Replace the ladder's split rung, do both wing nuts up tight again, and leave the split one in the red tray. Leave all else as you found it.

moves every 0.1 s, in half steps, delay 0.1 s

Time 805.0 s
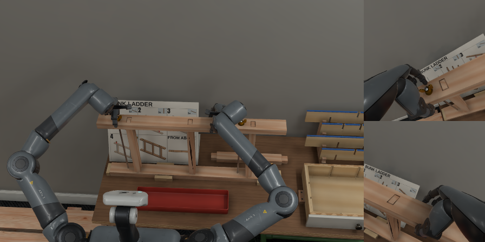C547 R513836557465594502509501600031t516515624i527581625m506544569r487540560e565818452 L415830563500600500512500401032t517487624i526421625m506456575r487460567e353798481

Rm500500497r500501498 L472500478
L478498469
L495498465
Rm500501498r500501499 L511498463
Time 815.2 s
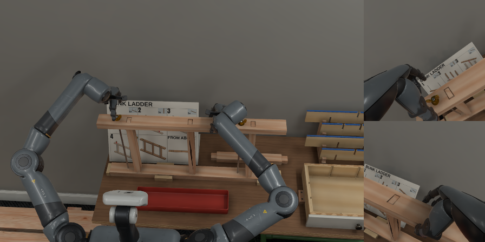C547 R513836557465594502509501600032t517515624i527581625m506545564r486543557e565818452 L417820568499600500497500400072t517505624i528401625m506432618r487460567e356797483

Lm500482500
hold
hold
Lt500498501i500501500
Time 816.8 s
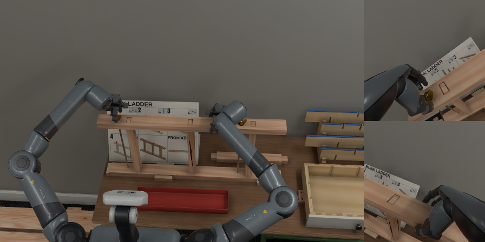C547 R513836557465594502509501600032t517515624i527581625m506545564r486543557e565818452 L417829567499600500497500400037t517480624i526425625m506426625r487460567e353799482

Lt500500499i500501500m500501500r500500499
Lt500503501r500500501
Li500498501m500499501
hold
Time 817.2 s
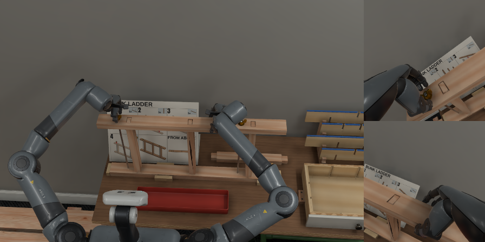C547 R513836557465594502509501600032t517515624i527581625m506545564r486543557e565818452 L417830567499600500497500400033t517478623i526428625m506428625r487460566e353799482

L501500498
L501502498
L500506500
L500508500
L500508500
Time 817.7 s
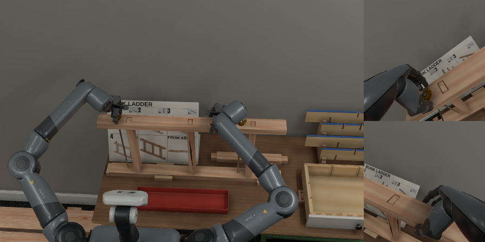C547 R513836557465594502509501600032t517515624i527581625m506545564r486543557e565818452 L417831567499600500497500400035t517479624i526428625m506428625r487460567e353799482

L500508500
Rt503533492 L500508500
R500500500500500500500 L500500500
hold
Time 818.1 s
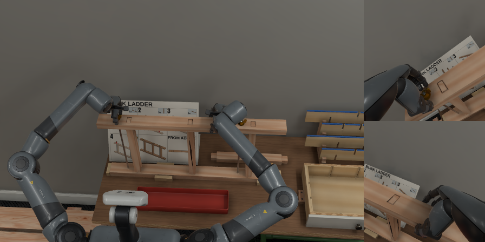C547 R513836557465594502509501600032t517515624i527581625m506545564r486543557e565818452 L417832567500600500497500400035t517479624i526428625m506428625r487460567e352800482

L500500500
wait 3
L500498500
L500496500
L500494500
L502494501
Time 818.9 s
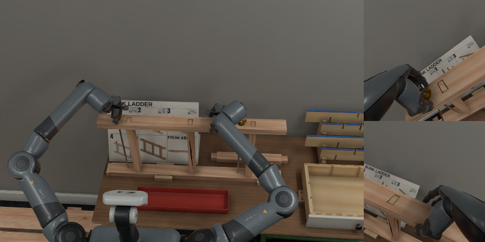C547 R513836557465594502509501600032t516515624i527581625m506545564r486543557e565818452 L417831567499600500497500400035t517479624i526428625m506428625r487460567e352800482

L501494503
L499494502
L500496500
L500498500500498500500
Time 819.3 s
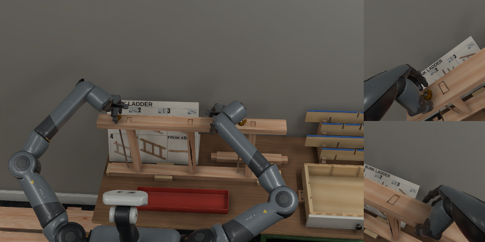C547 R513836557465594502509501600032t516515624i527581625m506545564r486543557e565818452 L417830567499600500497500400035t517479624i526428625m506428625r487460567e353799483

hold
hold
Lt500495500i500504500m500503500
Lt500493500i499506500m500505500
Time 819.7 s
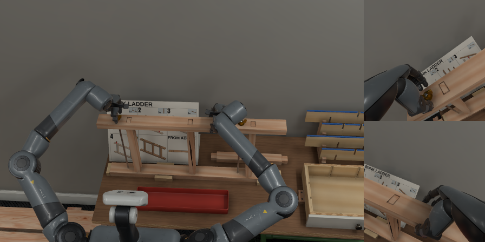C547 R513836557465594502509501600032t516515624i527581625m506545564r486543557e565818452 L417830567499600500497500400035t517479624i526428625m506428625r487460567e353799483

Lt500493500i499506500m500505500
Lt500494500i499506500m500505500
Lt500495500i499506500m500505500
Lt500495500i499506500m500505500
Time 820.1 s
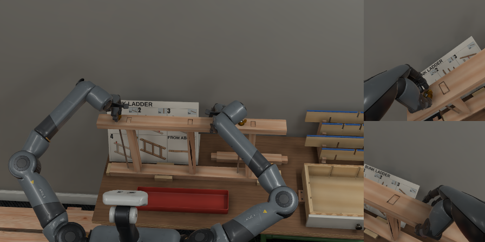C547 R513836557465594502509501600032t516515624i527581625m506545564r486543557e565818452 L417830567499600500497500400019t517471624i525435625m506434625r487460567e353799483

Lt500494500i499507500m500505500
Lt500499500i499507500m500505500
Lt500500499i499507499m500505500
Li500502499m500505500
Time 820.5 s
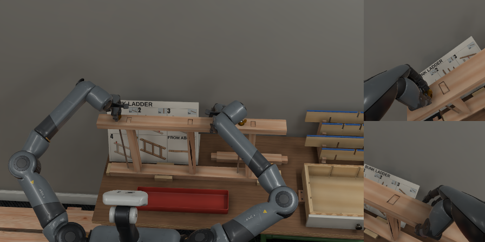C547 R513836557465594502509501600032t516515624i527581625m506545564r486543557e565818452 L417830567499600500497500400011t517469625i524442626m506440625r487460567e353799483

Lm500506500
Lm500506500
Lt500496499i500503499m500501499
Lt500492498i500505499m500501498r500500498
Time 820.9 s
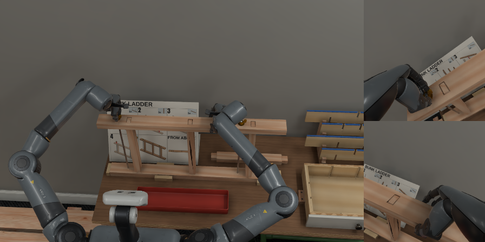C547 R513836557465594502509501600032t516515624i527581625m506545564r486543557e565818452 L417830567499600500497500400009t517470624i524443625m506445626r487460567e353799483

Lr500500497
Lt500494499i500504499
L500496500r500500497
L500490500m500503499r500500497
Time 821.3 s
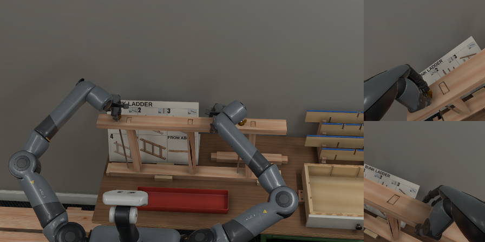C547 R513836557465594502509501600032t516515624i527581625m506545564r486543557e565818452 L417830567499600500497500400008t517469624i524444625m506444625r487460564e353799483

L501478498r500500497
L501470498r500499498
L502462496r500499498
L500458489
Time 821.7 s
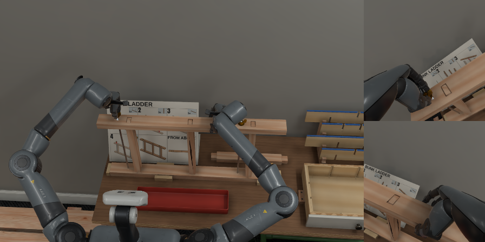C547 R513836557465594502509501600032t516515624i527581625m506545564r486543557e565818452 L417825567499600500497500400008t516469624i524444625m506444625r487459561e354798483

L496466468
L493480443t501493499
L490496420
L488510408t501493498i500504498r500500499
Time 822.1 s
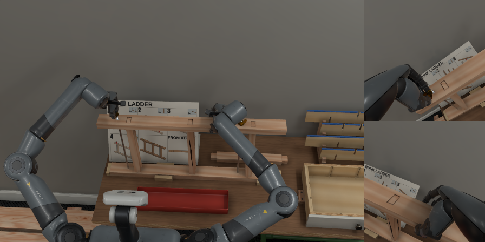C547 R513836557465594502509501600032t516515624i527581625m506545564r486543557e565818452 L416819558499600500497500400008t517469624i524444625m506444625r487459560e351796479

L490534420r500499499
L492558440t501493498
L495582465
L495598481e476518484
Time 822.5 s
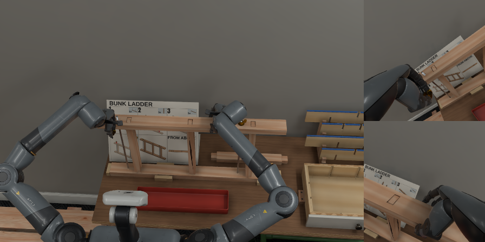C547 R513836557465594502509501600032t516515624i527581625m506545564r486543557e565818452 L414828543499600500498500400008t517469624i524444624m506444625r487458559e341798470

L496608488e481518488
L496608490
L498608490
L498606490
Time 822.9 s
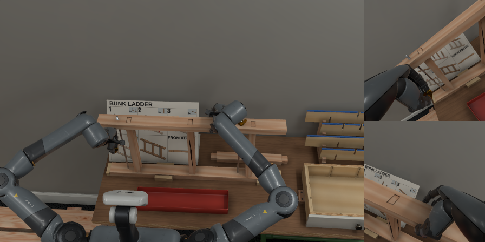C547 R513836557465594502509501600032t516515624i527581625m506545564r486543557e565818452 L413852540499600500497500400008t517468624i524444624m506444625r487458559e337803468

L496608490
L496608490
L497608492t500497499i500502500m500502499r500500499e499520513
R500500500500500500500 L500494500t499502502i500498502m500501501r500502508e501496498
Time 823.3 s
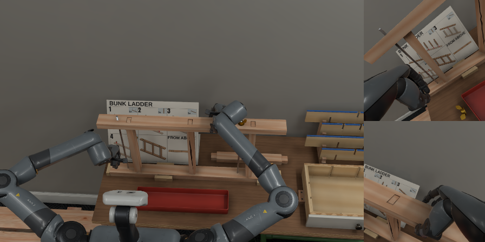C547 R513836557465594502509501600032t516515624i527581625m506545564r486543557e565818452 L412875538499600500497500400000t518462622i524448623m506447624r487458559e336808469

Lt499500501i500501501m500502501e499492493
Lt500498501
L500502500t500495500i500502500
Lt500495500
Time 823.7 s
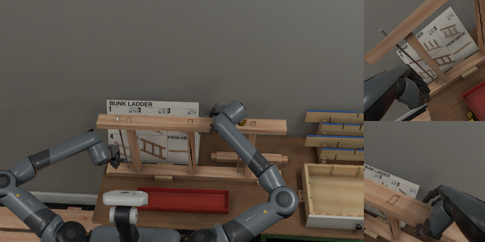C547 R513836557465594502510501600032t516515623i527581625m506545564r486543557e565818452 L412872538499600500497500400000t517462624i524448624m506449625r487460566e335808469

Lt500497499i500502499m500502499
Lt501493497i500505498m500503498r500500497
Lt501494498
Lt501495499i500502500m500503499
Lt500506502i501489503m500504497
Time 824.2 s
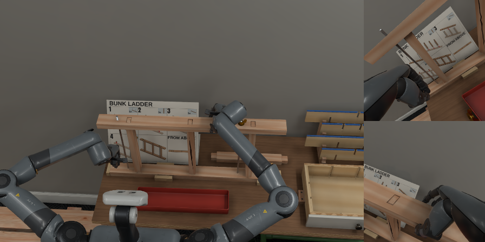C547 R513836557465594502510501600032t516515623i527581625m506545564r486543557e565818452 L412872538499600500497500400000t517459623i524448624m506450624r487460564e335808469

Rt505533492 Lt499527503i502474504m500512477r500500501
Lt498537502i504459502m500510461r500500502
Lt501543497i504461497m500500459r500500503
Lt501531495
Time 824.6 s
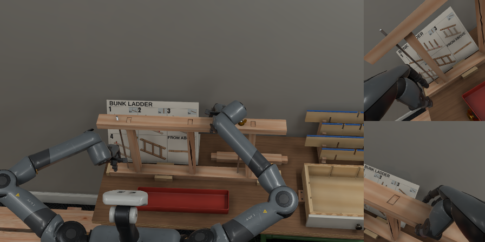C547 R513836557465594502510501600032t516515624i527581625m506545564r486543557e565818452 L412872538499600500497500400022t516481627i526423629m506462600r487460565e335808469

Lt501518496i501485496
Lm500499498
hold
hold
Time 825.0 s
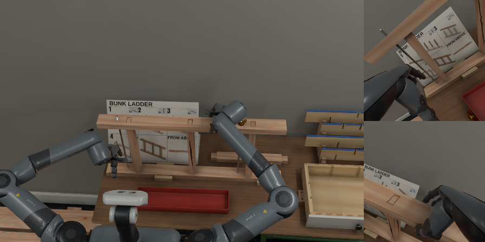C547 R513836557465594502510501600032t516515624i527581625m506545564r486543557e565818452 L412872538499600500497500400068t517512622i529397625m506456576r487460567e335808469

L503510497t500493501i499506501
L508524490500498496500t500488501i499512501
L512546481499494493500t500484501i499511500
L516564476499492491500t500486500i499508499
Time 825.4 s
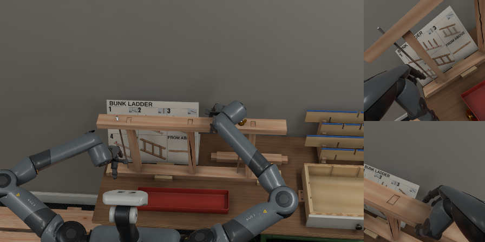C547 R513836557465594502510501600032t516515624i527581625m506545564r486543557e565818452 L413874537501600500498500400060t517506623i528402626m506457575r487460567e335809470

L520574472498492488500t500494500i499508499
L522580468499492487500t500495500i499505500
L522582468499492487500i499505500
L524582469498492488500t500494500i500503500m500500499e515528528
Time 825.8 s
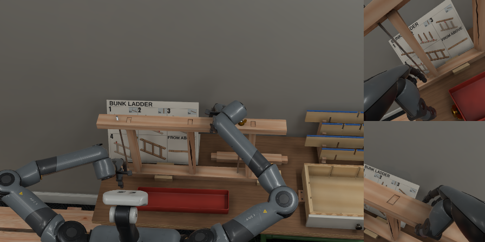C547 R513836557465594502510501600032t516515624i527581625m506545564r486543557e565818452 L418890531509600499504499400042t517494623i527413625m506457575r487460567e336814473

L521576470498492488500t500488500i499510500m500500497r500500498
L520568474500492489500t500498500i500504500m500500499r500501500
L515552480499494491500t500503500i500499500m500500501r500500501
L509534489r500500501
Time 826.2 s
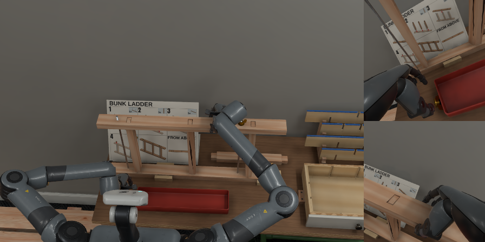C547 R513836557465594502510501600032t516515624i527581625m506545564r486543557e565818452 L423906525518598499510498401029t517485623i526421625m506456573r487460566e339821478

L502514494501498498500t500504500
hold
L500500500500500500500
hold
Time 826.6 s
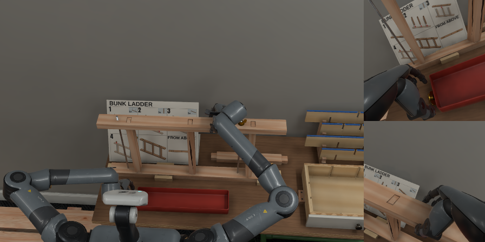C547 R513836557465594502510501600032t516515624i527581625m506545564r486543557e565818452 L424911523520598500512497401037t517491623i527417625m506456575r487460567e339824480

Lt500497500i500502500
L500502500t500493500i499506500m500500499
L500506500500502500500t500497500i500502500m500499500
L500512500t500493500i499506500m500500499r500500499
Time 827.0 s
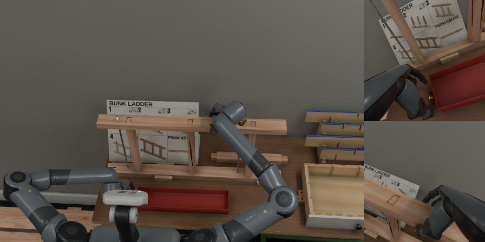C547 R513836557465594502510501600032t516515624i527581625m506545564r486543557e565818452 L424911523520598499512497401034t517488623i527419625m506456575r487460567e339824480

L501516503500502500500t500502500i500499500m500500501r500500501
L501520503500502500500t500502500i500498500r500500501
L500520500500502500500
L500520500500502500500
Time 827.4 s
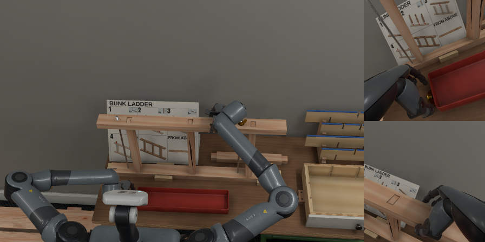C547 R513836557465594502510501600032t516515624i527581625m506545564r486543557e565818452 L424914524520598499510497401031t517487624i526421625m506456575r487460567e340826481

L500520500m500500499r500500499
L500518500
L500516500
L500512500
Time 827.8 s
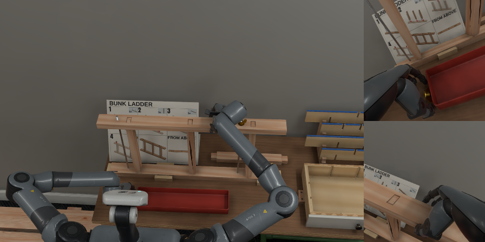C547 R513836557465594502510501600032t516515624i527581625m506545564r486543557e565818452 L424919524520598499509497400033t517488623i527419625m506456575r487460567e341828482

L499506502
hold
hold
hold
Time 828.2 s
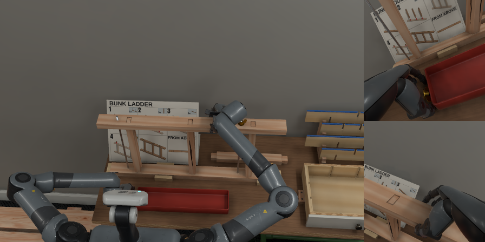C547 R513836557465594502510501600032t516515624i527581625m506545564r486543557e565818452 L424920524520598499509497400033t517488623i527419625m506456575r487460566e341829482

L500500500
L500502500
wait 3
L498502499
hold
hold
L500504500
hold
hold
Lt500497500i500503500
Lt500495500i499505500
hold
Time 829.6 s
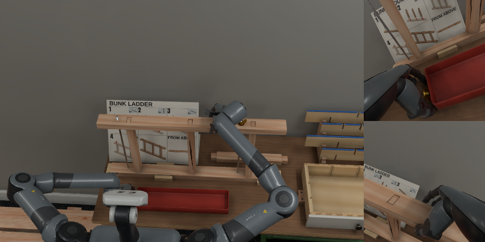C547 R513836557465594502510501600032t516515624i527581625m506545564r486543557e565818452 L424921524520598499509498400033t517487623i527420625m506456575r487460566e341829482

Lt500496500
Lt500496500i499505500
hold
Lt500496500i500505500
Lt500496500i500505500
Lt500496500i500505500
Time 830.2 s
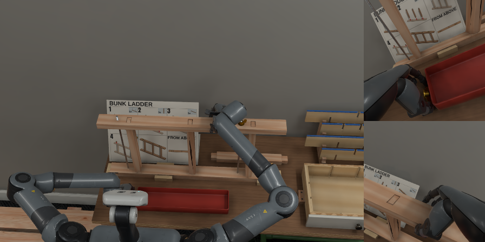C547 R513836557465594502510501600032t516515624i527581625m506545564r486543557e565818452 L424921524520598499509497400024t517482624i526425625m506456575r487460566e341829482

Lt500496500i499506500
L501504498t500495500i499506500
L499502497t500499500i500503500
Lt500496499i499506498m500500499r500500499
L498500499m500500497r500500497
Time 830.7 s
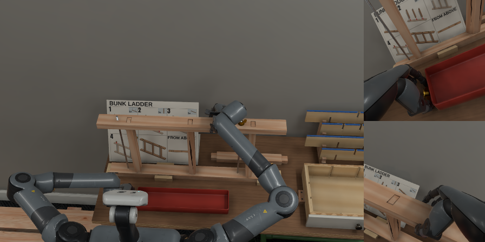C547 R513836557465594502510501600032t516515624i527581625m506545564r486543557e565818452 L424920524520598499509498400021t517479624i526427626m506456575r487460566e341829482

L494498500t501494499i500507499
L488496504i500505499m500500497r500500497
L481496505500498500500m500500497
L475498509500494500500r500499498
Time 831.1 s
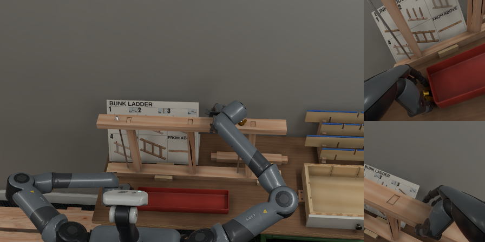C547 R513836557465594502510501600032t516515624i527581625m506545564r486543557e565818452 L423920524520598499509497400020t516479624i526429625m506456571r487460563e340828481

L471500512500492500500
L470500516500490500500
L469500517500488500500
L470500516500490500500
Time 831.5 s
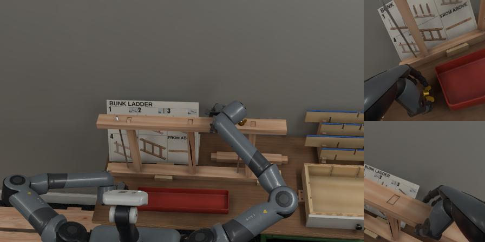C547 R513836557465594502510501600032t516515624i527581625m506545564r486543557e565818452 L416920526520598500515497401020t516479624i526428625m506456569r487459562e337827478

L473500513500492500500
L478500510500492500500
L488502508
L494502504502498501500
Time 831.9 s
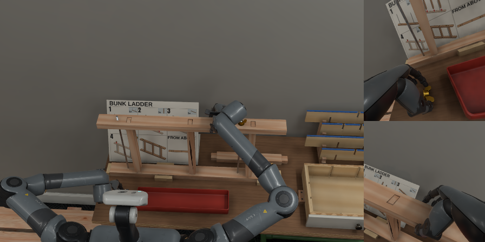C547 R513836557465594502510501600032t516515624i527581625m506545564r486543557e565818452 L411920529520598501522497402020t516479624i526428625m506456569r487459561e335827476

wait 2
L500500500
hold
Lt501496500i500504500
Lt500499500i500501500
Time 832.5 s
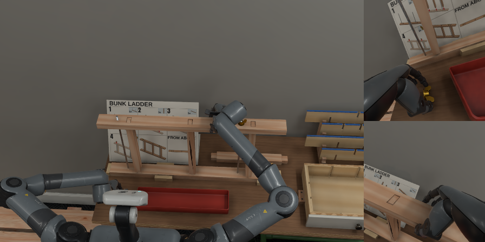C547 R513836557465594502510501600032t516515624i527581625m506545564r486543557e565818452 L410920530520598502522498403020t516479624i526428625m506456569r487459561e335827475

Rt506533491 Lt500501500i500499500
L500502500t500501500
Lt500502500i500498500
Lt500503500i500498500
